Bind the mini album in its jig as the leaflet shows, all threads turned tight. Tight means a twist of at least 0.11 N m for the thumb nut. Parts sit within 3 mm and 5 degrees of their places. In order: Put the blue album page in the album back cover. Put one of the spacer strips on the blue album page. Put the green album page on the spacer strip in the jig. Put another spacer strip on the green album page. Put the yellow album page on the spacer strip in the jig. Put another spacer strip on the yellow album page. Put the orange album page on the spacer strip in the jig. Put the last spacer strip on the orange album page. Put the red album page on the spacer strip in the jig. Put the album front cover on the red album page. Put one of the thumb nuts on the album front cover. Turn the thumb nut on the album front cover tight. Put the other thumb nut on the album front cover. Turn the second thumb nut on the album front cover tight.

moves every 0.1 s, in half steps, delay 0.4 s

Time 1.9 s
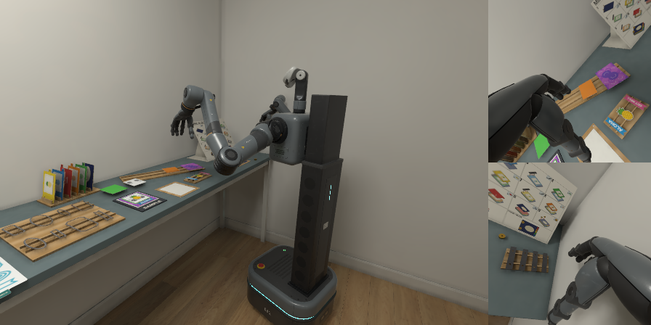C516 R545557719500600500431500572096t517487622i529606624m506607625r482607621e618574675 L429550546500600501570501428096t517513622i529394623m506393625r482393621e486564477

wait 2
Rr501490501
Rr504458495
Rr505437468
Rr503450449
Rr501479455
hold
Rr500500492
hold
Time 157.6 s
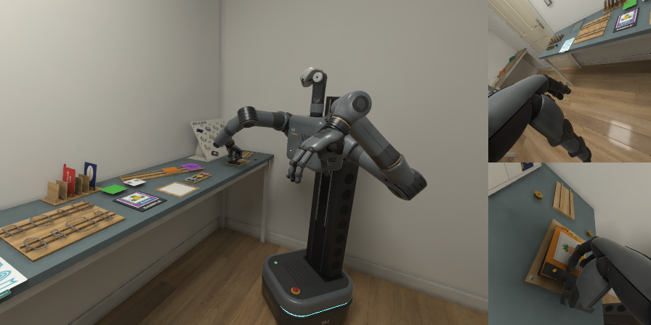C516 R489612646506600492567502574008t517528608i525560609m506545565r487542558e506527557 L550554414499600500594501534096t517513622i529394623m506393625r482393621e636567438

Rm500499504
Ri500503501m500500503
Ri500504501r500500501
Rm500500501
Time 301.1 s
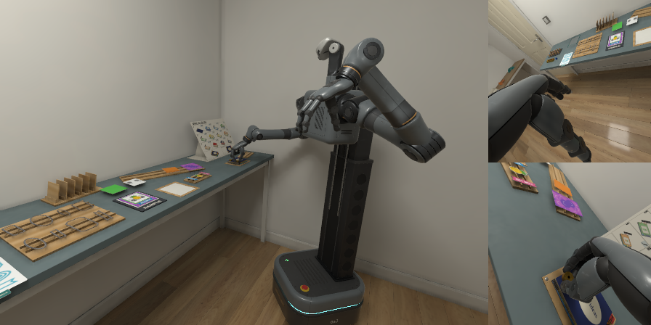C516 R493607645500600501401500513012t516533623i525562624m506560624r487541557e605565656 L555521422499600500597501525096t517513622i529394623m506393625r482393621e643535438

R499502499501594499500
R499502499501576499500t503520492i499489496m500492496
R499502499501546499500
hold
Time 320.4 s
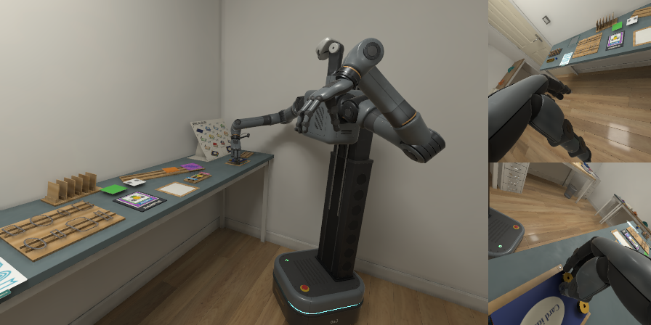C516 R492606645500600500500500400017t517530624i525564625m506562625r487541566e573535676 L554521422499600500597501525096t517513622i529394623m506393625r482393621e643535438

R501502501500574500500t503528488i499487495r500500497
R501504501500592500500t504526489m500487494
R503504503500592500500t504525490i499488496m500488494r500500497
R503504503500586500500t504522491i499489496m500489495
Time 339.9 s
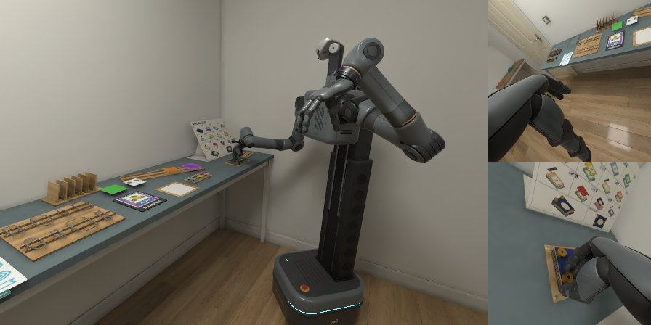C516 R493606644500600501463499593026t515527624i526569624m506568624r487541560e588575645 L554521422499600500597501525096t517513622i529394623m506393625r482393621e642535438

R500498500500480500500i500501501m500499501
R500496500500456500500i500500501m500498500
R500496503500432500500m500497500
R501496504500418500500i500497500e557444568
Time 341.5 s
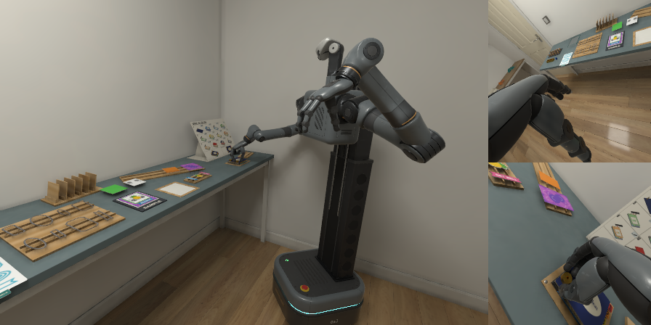C516 R493606645499600501400499509025t517526623i525568625m506568624r487540566e603551669 L554521422499600500597501525096t517513622i529394623m506393625r482393621e642535438

R500502500t500504500m500499500
R500504500500504500500t501513496i499491497m500494497r500500499
R500504500500522500500t503527489i499483494m500487494r500500497
R500504500499546499500t505537481i498478491m500482490
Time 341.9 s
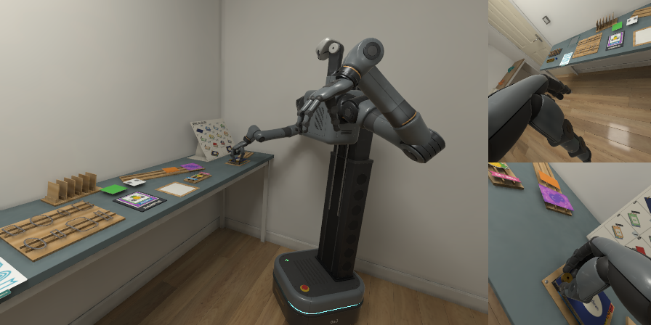C516 R493606645499600501400499509017t517530624i525562625m506563625r487540566e603551668 L554521422499600500597501525096t517513622i529394623m506393625r482393621e642535438

R500502500499570499500m500482491r500500497
R500502500501586499500t507536482i498478491m500481491r500500497e469570438
R500502500501592499500t509535483i498480492
R500502500501592499500t511533484i499482493m500482491r500500497
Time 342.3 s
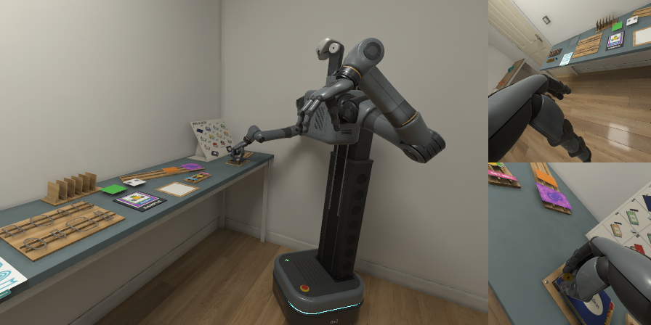C516 R493606645499600501401499516012t516533623i525561625m506561624r487541565e603554667 L555521422499600500597501525096t517513622i529394623m506393625r482393621e642535438

R501502501501578499500t512530487i499485494m500484493
R503502500501560499500t513526489i499488495m500486494r500501497e455530455
R503502500499534499500t513523491i499489496m500487495
R504502499499512499500t512521492i499490496m500488495r500501498
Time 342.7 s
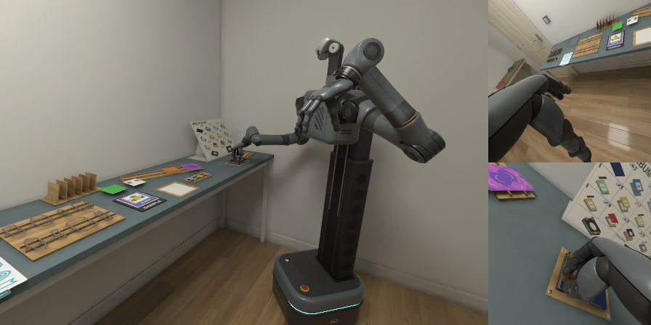C516 R492606644499600500426499568010t511534622i525558624m506562624r487541561e597568654 L554521422499600500597500525096t517513622i529394623m506393625r482393621e643535438

Rt511520493r500501499
Rr500501499
Rt507516495i499491497m500490496
R503502500t502506499i500497499m500497499
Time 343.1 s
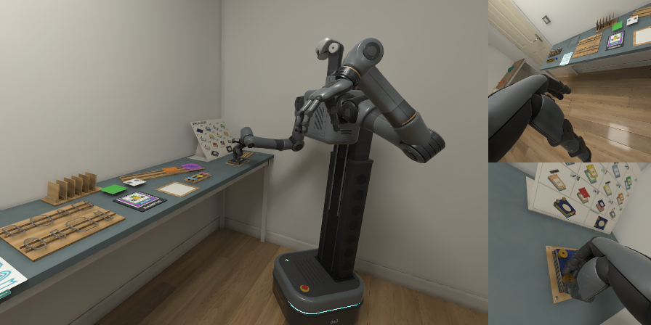C516 R492606644499600501462499593011t512533623i525559624m506562625r487541558e588575644 L554521422500600500597500525096t517513622i529394623m506393625r482393621e643535438

Rt499500500i500501500m500501500r500499501
Rt500499500i500501500m500501500
R504502501t501499500i500502500m500502500
Rt501498500i500502500m500502500
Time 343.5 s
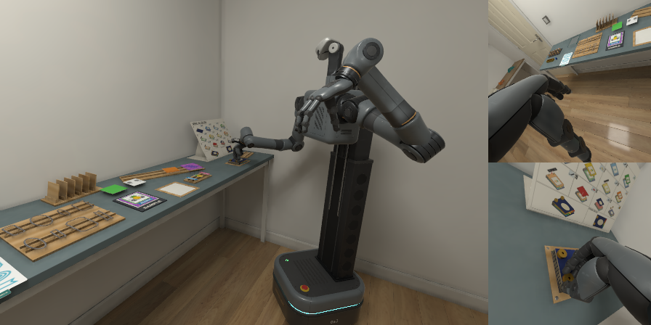C516 R492606644499600501463499593013t514532623i525560625m506562625r486543557e588575644 L554521422500600500597500525096t517513622i529394623m506393625r482393621e642535438

Rt501495500i501506500m500505500r500500501
Rt502495500i501507500m500505500r500499505
Rt502497500i501506500m500505500r500499505
Ri500505500r500499506
Rr500500504
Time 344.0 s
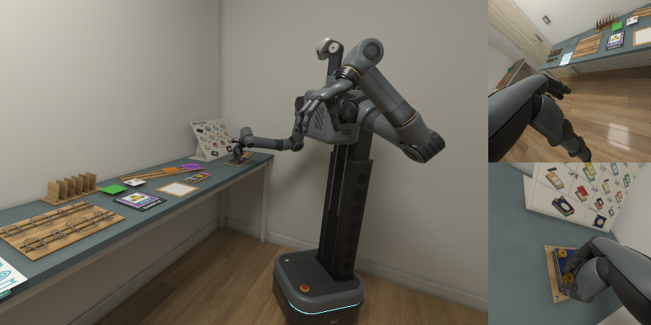C516 R492606644500600501464499593018t514530623i525563625m506565625r487542558e588575644 L554521422499600500597500525096t517513622i529394623m506393625r482393621e642535438

Ri500502500r500500503
R500500500500496500500r500500502
R500498500500476500500i500500501m500500501
R500496500500454500500i500498500m500499500
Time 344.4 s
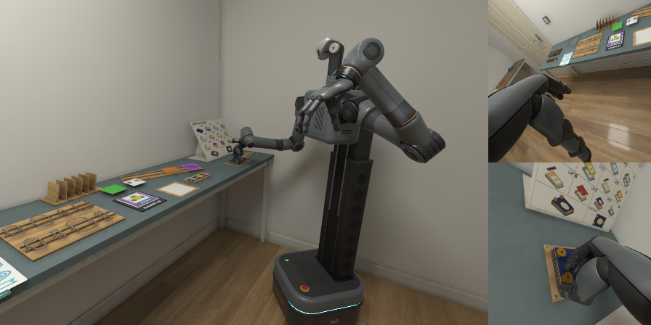C516 R493606644500600501463499593027t516526623i526569624m506570624r487540564e588575644 L554521422499600500597501525096t517513622i529394623m506393625r482393621e642535438

R501496501500430500500m500498500
R503498503499414501500i500498500m500497500e557442570
R503498503499408501500t501500500m500498500
R500498503499408501500
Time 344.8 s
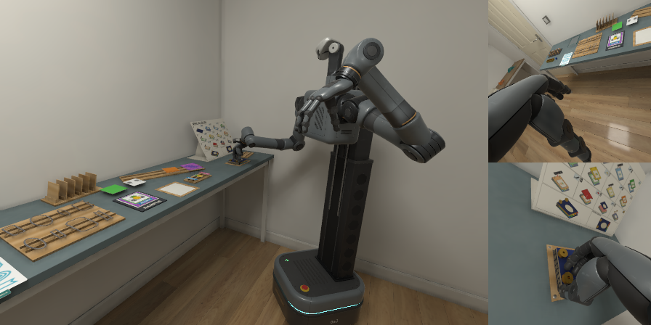C516 R493606644500600501452499588028t516526623i526570625m506571625r487540566e590574645 L554521422500600500597500525096t517513622i529394623m506393625r482393621e642535438

R499498501499422501500
R499498501499440501500
R500498500499466501500
hold
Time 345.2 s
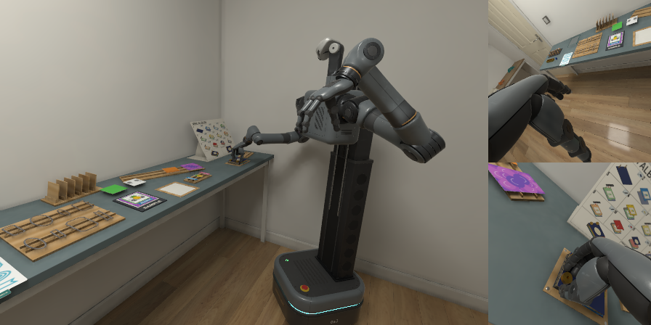C516 R493606645500600501406500535026t517526623i525568625m506568625r487540567e602559662 L555521422499600500597501525096t517513622i529394623m506393625r482393621e642535437

hold
R500500500500500500500
Rt500501501i500496500m500497500
R499504501t500503501i499494500m500495500
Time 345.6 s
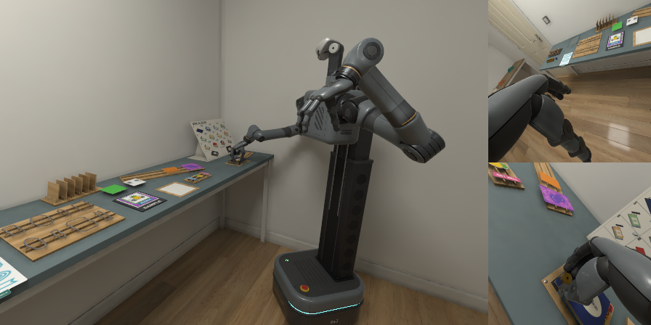C516 R493606645500600501400500508026t517526623i525568625m506568625r487540567e604552668 L554521422499600500597501525096t517513622i529394623m506393625r482393621e642535437

R499506501t500504500i499494500m500495500
R500506500t500506500i499494500m500494500
Rt500506500i500499500m500494500
R500506500m500497500
Rt501509497i499493498m500496498
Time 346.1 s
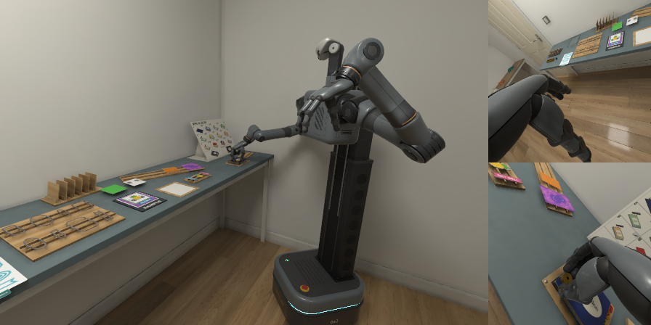C516 R493606645500600501400500508022t517527624i525565625m506565625r487540567e604552668 L554521422499600500597501525096t517513622i529394623m506393625r482393621e642535437

R501508501t503524491i499485495m500489494r500500498
R501508501500504500500t505536482i498479491m500482490r500500497
R500506500500524500500t505539480i498478490m500481490r500500497
R500506500500546500500r500500497e496544465
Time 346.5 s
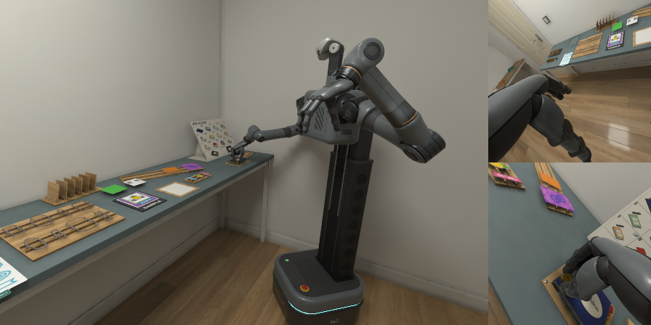C516 R492606645499600501400499508015t517530625i525562625m506561625r487540567e603552668 L555521422499600500597501525096t517513622i529394623m506393625r482393621e642535438

R500506500500570497500r500500497
R500506500500586497500t509537481i498479491r500500497
R501506501500594500500
R501506501500594500500t514537481i499482492m500479489r500500497e446562430
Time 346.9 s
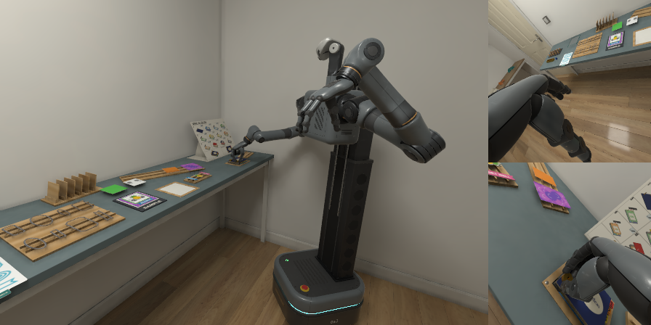C516 R493606644499600501403499524010t514533623i525560624m506560624r487540563e603557664 L555521422499600500597501525096t517513622i529394623m506393625r482393621e642535438

R504506501501582499500t517538481i499484493
R506504500500564497500
R506504500499538499500t519538481r500501499
R506504500499516499500
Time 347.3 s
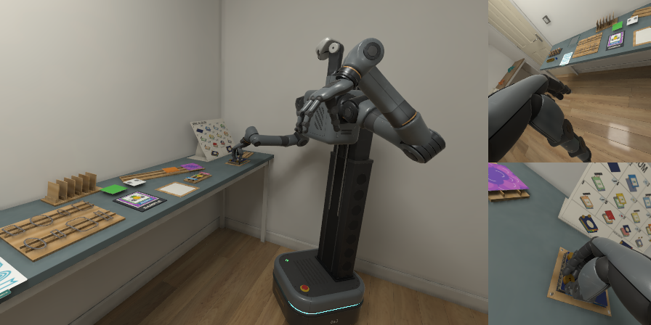C516 R492606644499600501431499572009t507533622i524556624m506562624r487540560e598568653 L554521422500600500597500525096t517513622i529394623m506393625r482393621e643535438

hold
Rt519538480r500501499
Rt514530488i499487495m500483492
Rt505511497i500495498m500494498
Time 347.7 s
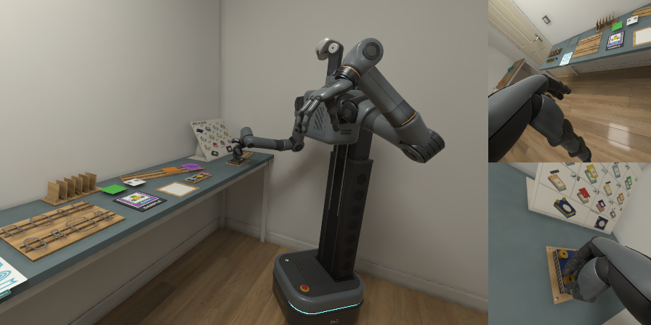C516 R492607644499600501462499592010t509533622i524557624m506562624r487541558e588576643 L554521422500600500597500525096t517513622i529394623m506393625r482393621e642535438

Rt499500500i500500499m500501500r500499501
Rt499499500i500501500m500501500
Rt500498500i500501500m500502500
Rt501498500i500501500m500502500
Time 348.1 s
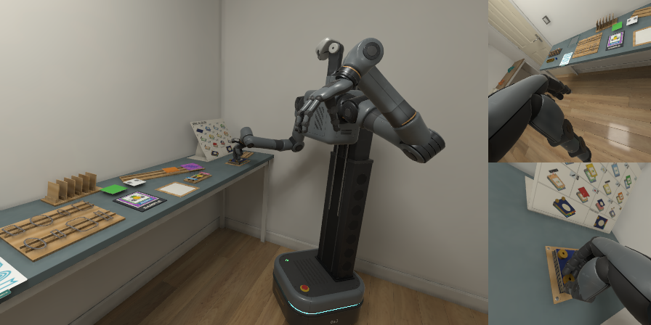C516 R492607644499600501462499593011t510533623i524558624m506562624r487542557e588576643 L554521422499600500597500525096t517513622i529394623m506393625r482393621e642535438

Rt502494500i501505500m500505500r500500501
Rt504495500i501508500m500507500r500499505
Rt506497500i501509500m500507500r500499506
Rt505499501i501508501r500499506
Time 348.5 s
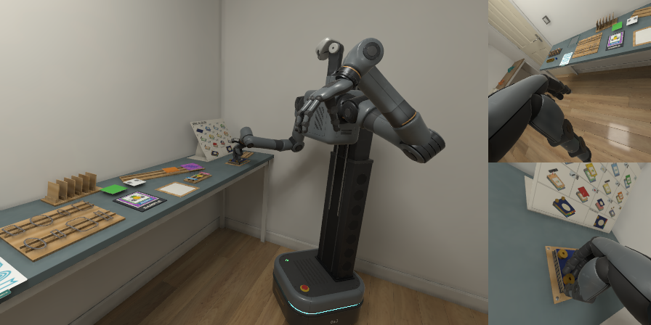C516 R492607644499600501463499593016t509530623i525560624m506565624r487541558e588576643 L554521422499600500597500525096t517513622i529394623m506393625r482393621e642535438

Rt504500501m500503501r500500504
Ri500504501
R501502501500498500500
R501502501500482500500m500500501r500500501
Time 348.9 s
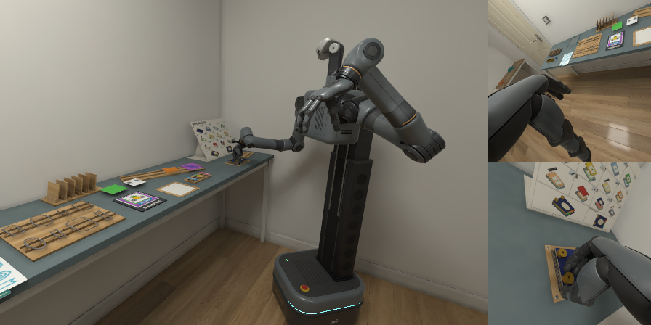C516 R493607644499600501463499593028t515526623i525568624m506571624r487540564e588576643 L555521422499600500597501525096t517513622i529394623m506393625r482393621e642535438

R501500501499462499500
R501498501499442499500i500500501e541466549
R501498501500430500500i500498500m500499500
R503498503500424500500i500497500
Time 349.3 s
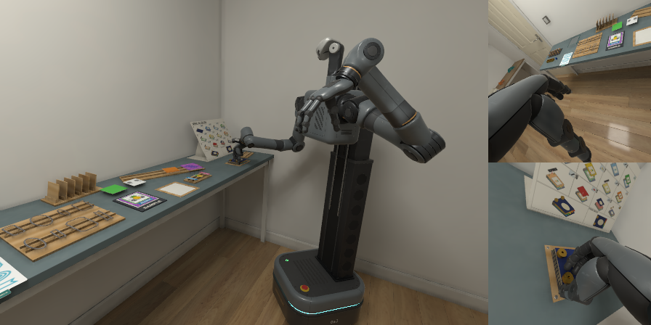C516 R493606644499600501461499592030t517526624i526570625m506572625r487540566e588576643 L554521422499600500597501525096t517513622i529394623m506393625r482393621e642535438

R501496501499426501500i500497500m500497500
R500496503499436501500i500498500m500496500e530446552
R500498503499452501500
R500498500500472500500
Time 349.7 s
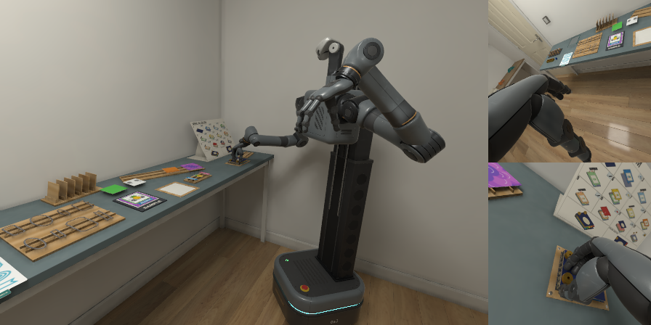C516 R493606644500600501425499566029t517526624i526570625m506571625r487540567e596569652 L554521422499600500597501525096t517513622i529394623m506393625r482393621e642535438

R500500500500490500500
R500500500
hold
Rt500503500i500495500m500496500
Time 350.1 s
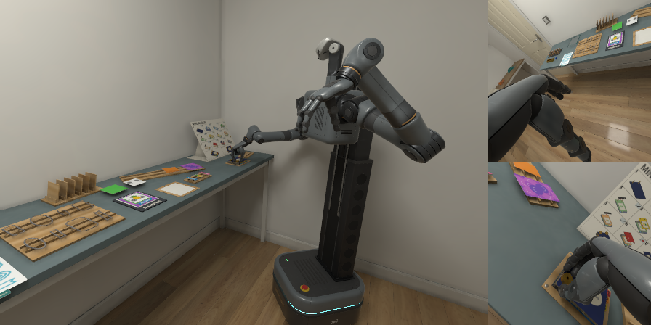C516 R493606645500600501404500528026t517526624i525568625m506567625r487540567e603558663 L554521422499600500597501525096t517513622i529394623m506393625r482393621e642535438

R500504500t500505500i499493500m500494500
R500506500t500505500i499493500m500494500
R500506500t500505500i500497500m500494500
R500506500t500501499i500497499m500498499
Rt502516494i499490496m500493496r500500499
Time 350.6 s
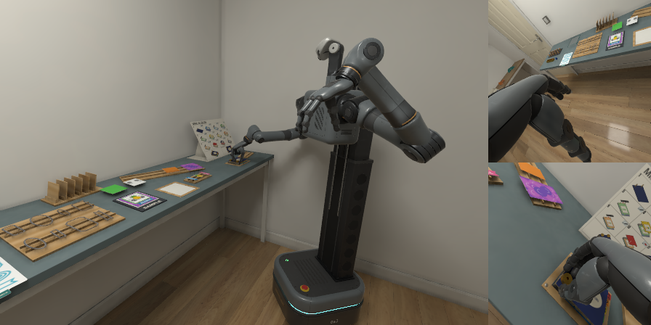C516 R493606645500600501404500527022t517527624i525565625m506565625r487540567e603558663 L554521422499600500597501525096t517513622i529394623m506393625r482393621e642535438

Rt504531487i499483493m500486492r500500497
R501506501t506539481i498478491m500482490
R501506501500504500500m500483491r500500497
R501506501500520500500r500500497
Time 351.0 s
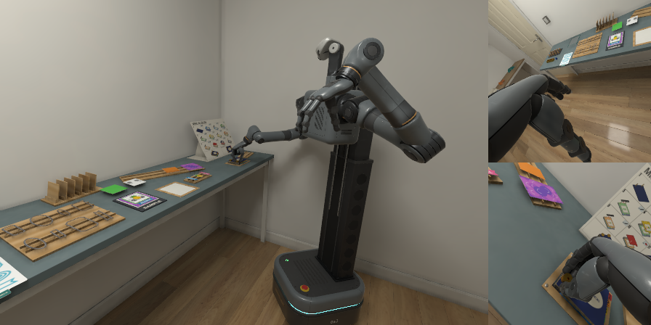C516 R492606645500600501404499527016t516530624i525562625m506561625r487540567e603558663 L555521422499600500597501525096t517513622i529394623m506393625r482393621e642535438

R500506500500538497500r500500497
R500506500500558497500r500500497
R500506500500572497500
R501504501501576499500i499482492m500481490r500501497e457550444
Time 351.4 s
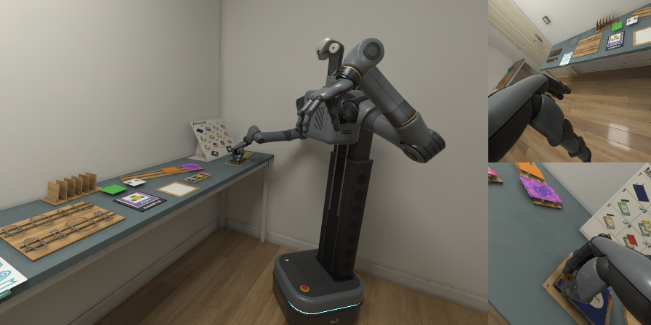C516 R492606645499600501404499528012t515532623i525560625m506560624r487540564e603558663 L555521422499600500597501525096t517513622i529394623m506393625r482393621e642535438

R503504500501576499500
R503504500500568500500
R504504501499554499500t514536482i499484493m500479490r500501499
R506504500500530497500
